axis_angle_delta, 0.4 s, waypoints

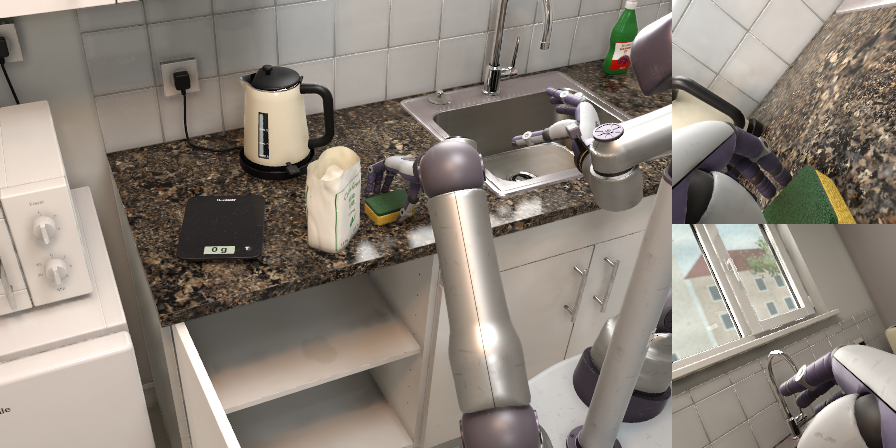R 354 -249 1185, 95 2 -32, 14 -92 37, 106, tips 16 -12 136, 28 115 137, 5 116 138, -18 116 134. L 581 -108 938, 26 19 -94, -95 25 -21, 75, tips 16 -6 136, 27 -97 138, 5 -97 138, -16 -98 134. Camera -339 818 1826, 62 -52 -59, -64 -77 1

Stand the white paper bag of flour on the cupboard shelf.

right position: 0.0 0.0 0.0
left position: 0.0 0.1 1.3; gripper: 8.0; thumb: 0.0 0.1 0.0; index: 0.0 -0.1 0.0; middle: 0.0 -0.2 0.0; ring: 0.0 0.0 0.0
